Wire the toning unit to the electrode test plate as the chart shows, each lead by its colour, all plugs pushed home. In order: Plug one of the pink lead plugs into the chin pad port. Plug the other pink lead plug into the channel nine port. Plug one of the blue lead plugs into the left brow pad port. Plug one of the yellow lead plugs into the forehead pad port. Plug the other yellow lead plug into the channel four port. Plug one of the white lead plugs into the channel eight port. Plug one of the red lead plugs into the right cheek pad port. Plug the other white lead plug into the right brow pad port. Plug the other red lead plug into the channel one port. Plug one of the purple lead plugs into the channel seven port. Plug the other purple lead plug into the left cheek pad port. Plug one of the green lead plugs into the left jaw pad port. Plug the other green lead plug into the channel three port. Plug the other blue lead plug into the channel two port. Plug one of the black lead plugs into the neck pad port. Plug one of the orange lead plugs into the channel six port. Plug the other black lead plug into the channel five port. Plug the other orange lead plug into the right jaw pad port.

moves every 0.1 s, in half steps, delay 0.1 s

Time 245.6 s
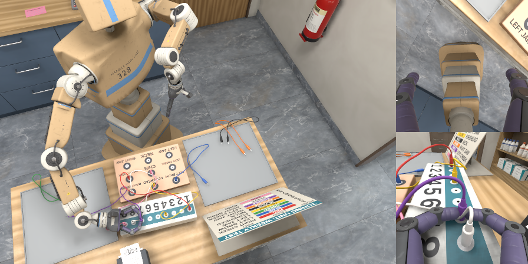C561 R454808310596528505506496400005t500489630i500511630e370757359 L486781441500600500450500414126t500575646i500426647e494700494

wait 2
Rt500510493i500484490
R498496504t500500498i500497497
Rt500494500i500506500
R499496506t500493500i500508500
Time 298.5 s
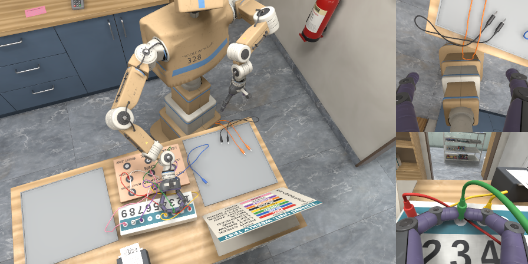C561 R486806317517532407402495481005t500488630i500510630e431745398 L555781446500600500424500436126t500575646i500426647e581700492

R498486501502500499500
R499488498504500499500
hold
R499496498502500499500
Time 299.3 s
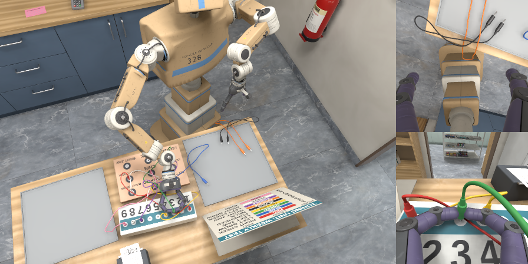C561 R486805317516534407402495481005t500488630i500510630e430744398 L555781446500600500424500436126t500575646i500426647e581700493

R499510498
hold
hold
R498512501
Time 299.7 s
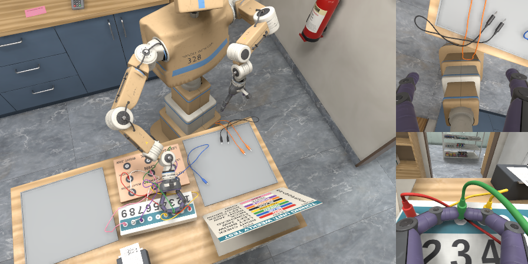C561 R486806317515534407402495482005t500488630i500510630e431745398 L555781446500600500424500436126t500575646i500426647e581700492

R498520501
R498522501
R498522501
hold
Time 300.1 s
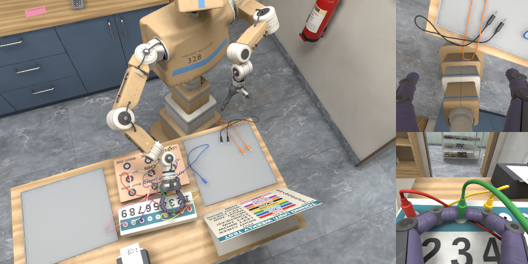C561 R486807317515534407402496482006t500488630i500510630e432746398 L556781446500600500424500436126t500575646i500426647e581700492

hold
R498512501
R498504501
hold
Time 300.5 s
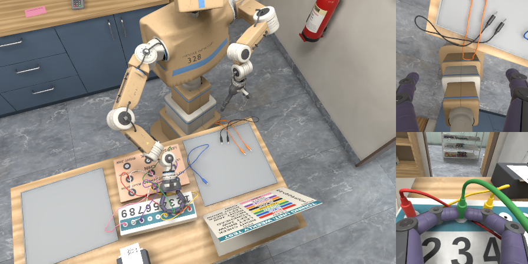C561 R486808317515534407402495482006t500488630i500510630e432746398 L556781446500600500424500436126t500575646i500426647e581700492

hold
hold
R498500501t500512492i500483489
R499498503t500504498i500494497
Rt500499500i500501500
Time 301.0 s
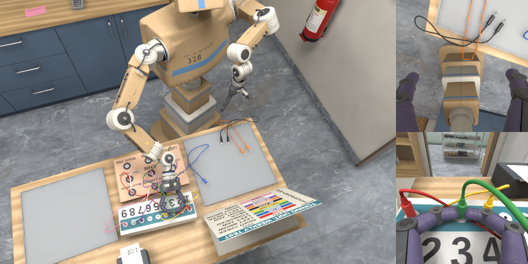C561 R486808317515534407402495482006t500488630i500510631e431745398 L556781446500600500424500436126t500575646i500426647e581700492

Rt500497500i500503500
Rt500495500i500505500
Rt500494500i500508500
Rt500497500i500508501
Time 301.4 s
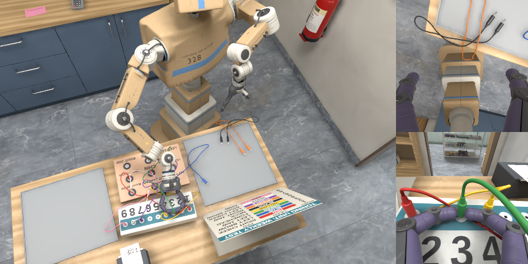C561 R486808317516535408402495481010t500485631i500511630e431745398 L555781446500600500424500436126t500575646i500426647e581700493

Rt500498499i500510501
hold
Ri500507502
hold
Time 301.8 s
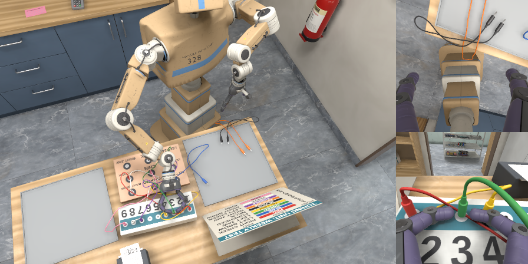C561 R486808317516535408402495481021t500481630i500518629e431745398 L555781446500600500424500436126t500575646i500426647e581700493

hold
R497488499i500504503
R498480497503500501500i500503503
R499474496506500501500
R499474496
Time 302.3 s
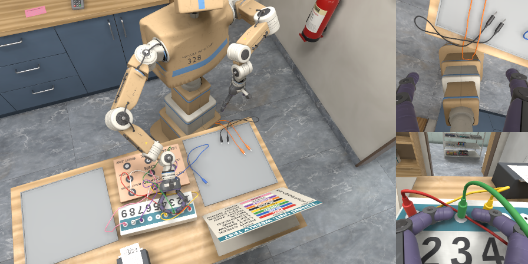C561 R486807317516536408402495481023t500481630i500520630e430744398 L555781446500600500424500436126t500575646i500426647e581700493

Ri500502502
hold
Ri500501502
Rt500505500i500496501
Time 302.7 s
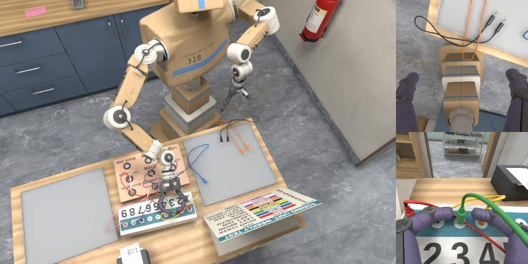C561 R486804316516537409402495481023t500481630i500520631e429743398 L555781446500600500424500436126t500575646i500426647e581700493

Ri500495500
Ri500494499
R501496502t500502500i500495499
Rt500502500i500495500
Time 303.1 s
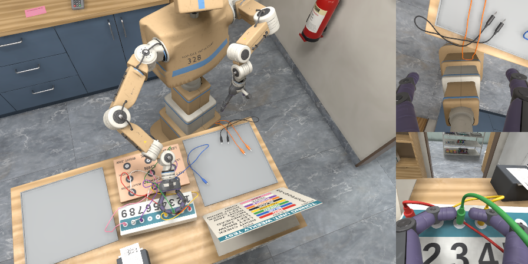C561 R486804316516537409402495481014t500485630i500515631e429743398 L555781446500600500424500436126t500575646i500426647e581700493

Rt500503500i500495500
Rt500499500
Rt500501499i500496498
Rt500507496i500488493
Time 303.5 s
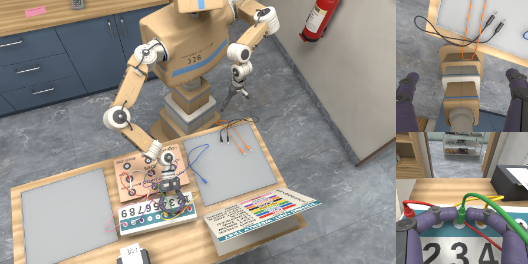C561 R486804316516537409402495481009t500486630i500512631e429743398 L555781446500600500424500436126t500575646i500426647e581700493

Rt500513492i500482487
Rt500513491i500481486
Rt500514491i500480487
hold
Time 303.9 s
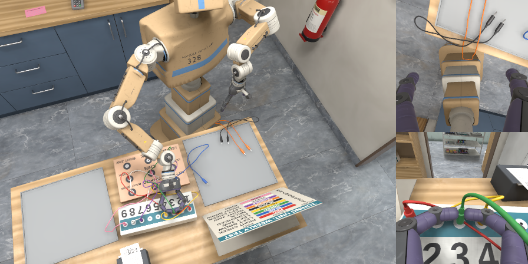C561 R486804316516537409402495481006t500488629i500510629e429743398 L555781446500600500424500436126t500575646i500426647e581700493

Rt500513492
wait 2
R501502502
R501508502
R501516502
R501522502
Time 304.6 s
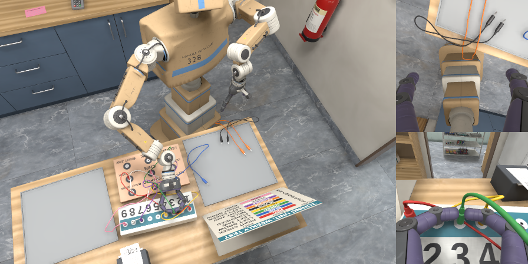C561 R486804316516537408402495482006t500488629i500510629e429743398 L555781446500600500424500436126t500575646i500426647e581700493

R500524500
R498520501
R498510501
R498502501
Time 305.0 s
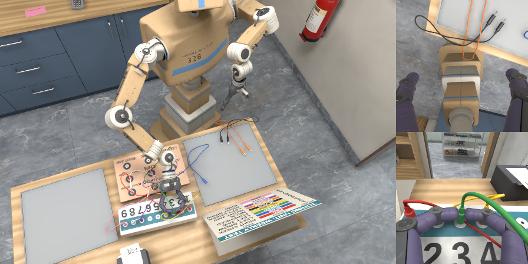C561 R486804316515536408402495482006t500488629i500510629e430744398 L556781447500600500424500436126t500575646i500426647e581700492

R498500501
hold
hold
R500498500t500510494i500484491
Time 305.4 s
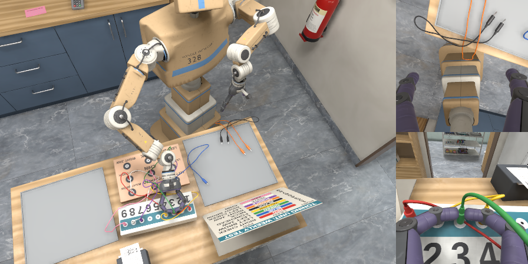C561 R486804316515537408402495482006t500488629i500510629e429743398 L555781446500600500424500436126t500575646i500426647e581700492

R500496500t500503498i500494497
Rt500499500i500501500
Rt500497500i500503500
Rt500495500i500505500
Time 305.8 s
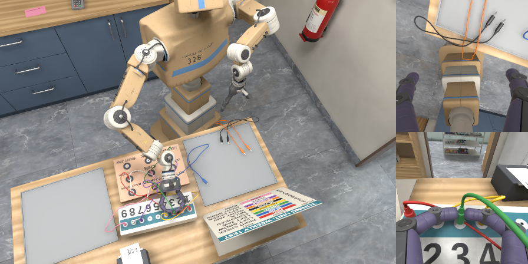C561 R486804316516537409402495481007t500487629i500511629e429743398 L555781446500600500424500436126t500575646i500426647e581700493

hold
Ri500505501
Rt500499500i500506502
Ri500507502
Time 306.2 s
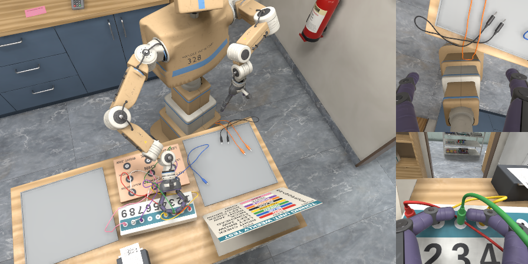C561 R487804316516537409402495481015t500482629i500514629e429743398 L556781446500600500424500436126t500575646i500426647e581700493

Ri500506502
Ri500505502
Rt500499501i500505503
hold
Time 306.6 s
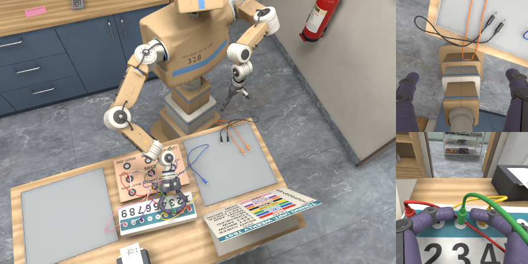C561 R487804316516537409402495481020t500482629i500518629e429743398 L556781446500600500424500436126t500575646i500426647e581700493

hold
hold
hold
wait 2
R497504499
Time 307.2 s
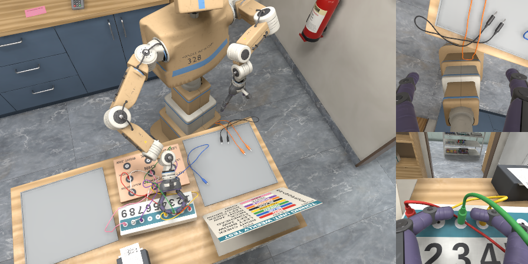C561 R487804316516537409402495481021t500481630i500519630e429743398 L555781446500600500424500436126t500575646i500426647e581700493

R497510499
hold
R497510499503498501500t500506500i500498502
Ri500497501
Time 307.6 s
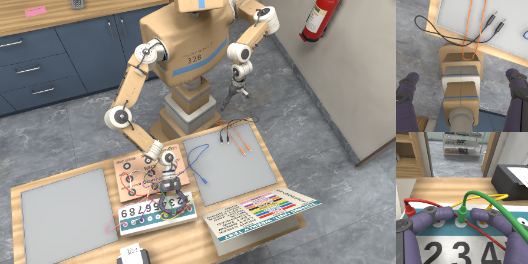C561 R487805316515537409402495481021t500481630i500518630e430743398 L555781446500600500424500436126t500575646i500426647e581700492

Ri500496501
Rt500503500i500496501
Rt500498500
Ri500496501
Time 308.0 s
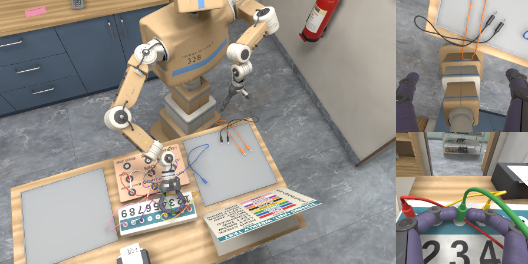C561 R486806316515538409402495481011t500487631i500514630e429743398 L555781446500600500424500436126t500575646i500426647e581700492

Ri500496500
Ri500496500
Ri500496500
Rt500503499i500498499
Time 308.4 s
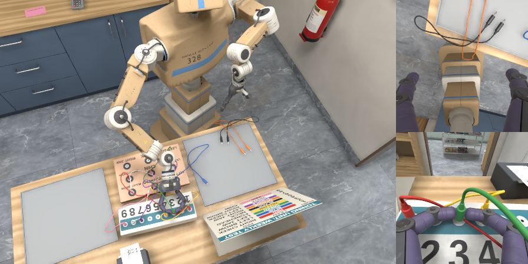C561 R486806316515538409402495482011t500484631i500512630e429743398 L555781446500600500424500436126t500575646i500426647e581700492

Rt500508496i500491495
Rt500513493i500484490
Rt500514491i500480487
R503498498
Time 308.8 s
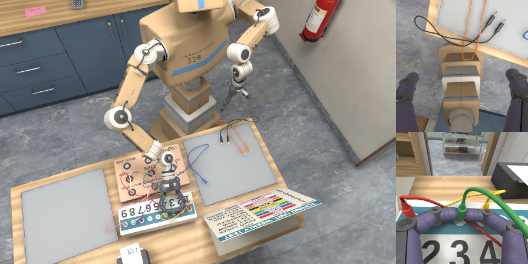C561 R486806316515538409402495481007t500487630i500510629e430743398 L555781446500600500424500436126t500575646i500426647e581700493

Ri500480488
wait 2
R503494498
R503492498
R503488498
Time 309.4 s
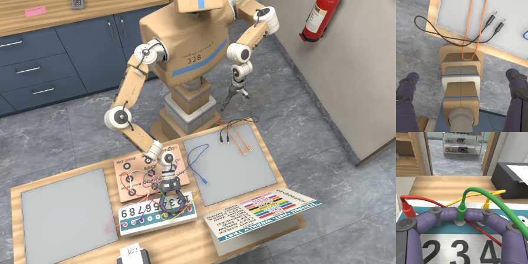C561 R486806316515538409402495481006t500488630i500510629e429743398 L555781446500600500424500436126t500575646i500426647e581700493

R503484498
R502480496
R502476499
R499476503
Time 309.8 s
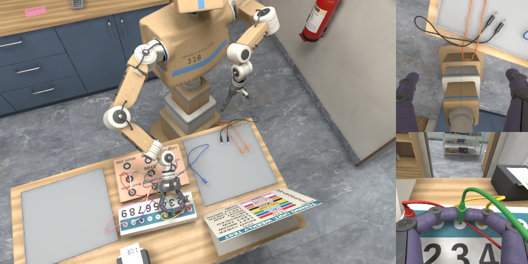C561 R486804316516538409402495481006t500488630i500510629e429743398 L556781446500600500424500436126t500575646i500426647e581700493

R499470506
R498466511t500513492i500481488
R497462514t500509495i500486493
R500460510t500507496i500489495
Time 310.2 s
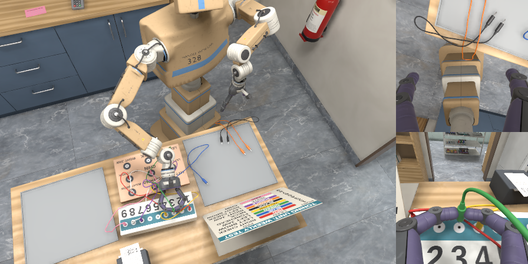C561 R486798317516538409402495481006t500488630i500510629e426740399 L555781446500600500424500436126t500575646i500426647e581700493

R501460504i500490495
R502462496
R502468489
R503478486
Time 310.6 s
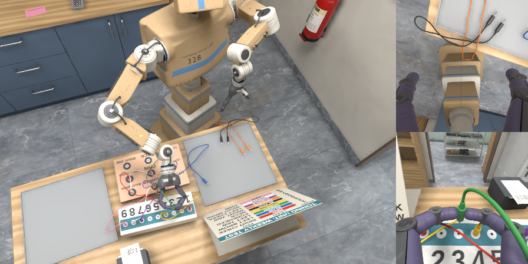C561 R486790317516538409402495480006t500487630i500510630e423737399 L555781446500600500424500436126t500575646i500426647e581700493

R502488489
R502494496
hold
hold
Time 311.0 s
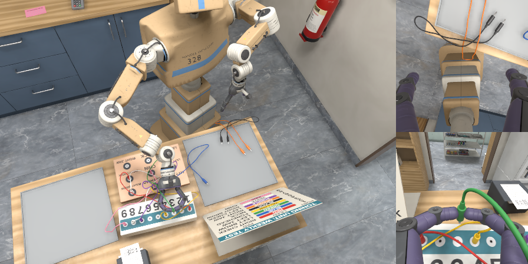C561 R487789314516538409402495480006t500487630i500510630e424737399 L555781446500600500424500436126t500575646i500426647e581700493

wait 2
R498506501497500502500
R499516498495500503500
R501524497
R502526496
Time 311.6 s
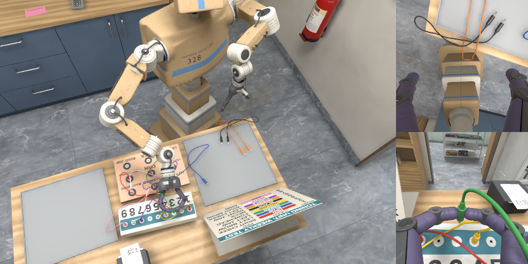C561 R487791314516537408402494481006t500487630i500510630e425738399 L555781446500600500424500436126t500575646i500426647e581700493

R500528500
R501528504
R499524506
R500520507
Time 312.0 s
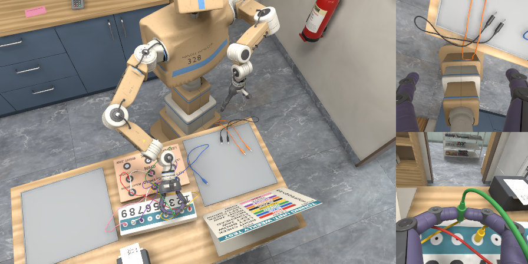C561 R487797313516536408402493481006t500487630i500510630e428741398 L555781446500600500424500436126t500575646i500426647e581700493

R501516512t500509495i500487493
R498512516t500510494i500485491
R500508517t500511493i500483490
R500504517t500513492i500481488
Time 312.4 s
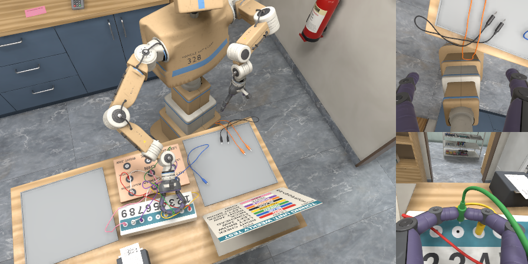C561 R486801315515536408402493481006t500488630i500510630e428742398 L555781446500600500424500436126t500575646i500426647e581700493

Rt500514491i500479486
Rt500515490i500478485
R500502507
hold
R500502507
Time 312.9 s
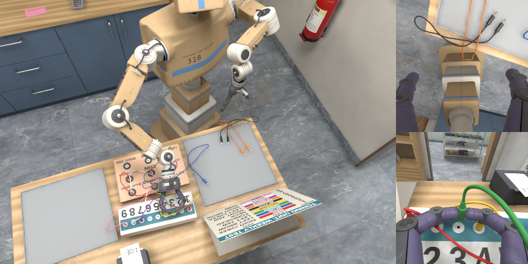C561 R486801316516536408402493481006t500488630i500511630e428742398 L555781446500600500424500436126t500575646i500426647e581700493

R501506509
R501512512498500497500
R502514511
R501518509
R500520507
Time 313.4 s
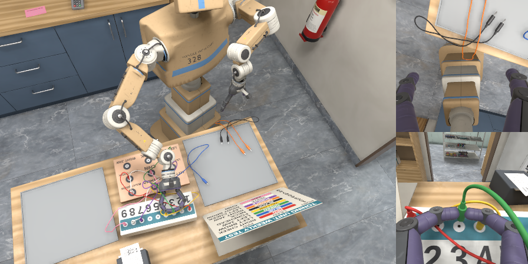C561 R486801316516535408402494481006t500489630i500511630e428743398 L555781446500600500424500436126t500575646i500426647e581700493

R500524507
R500528507
R500532507
hold
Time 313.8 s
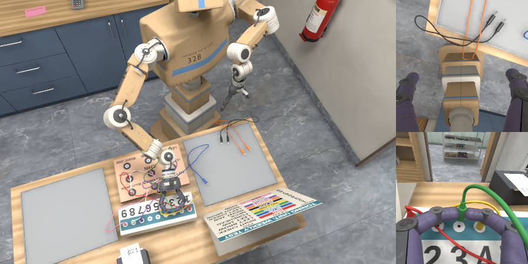C561 R486801316515534407402493481006t500489630i500511630e429743398 L555781446500600500424500436126t500575646i500426647e581700492

hold
hold
hold
R499508506
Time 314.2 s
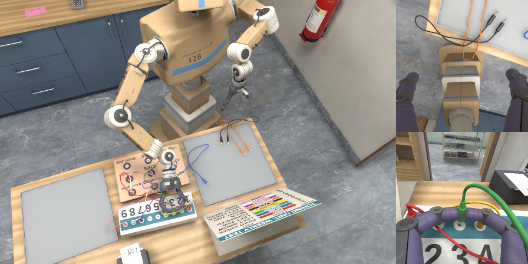C561 R487802317515535407402492481005t500489630i500510630e429743398 L556781447500600500424500436126t500575646i500426647e581700492

R500484507499500496500
R499484506487500492500e508500497
R498492508476500490500e527512494
R498496508481500493500
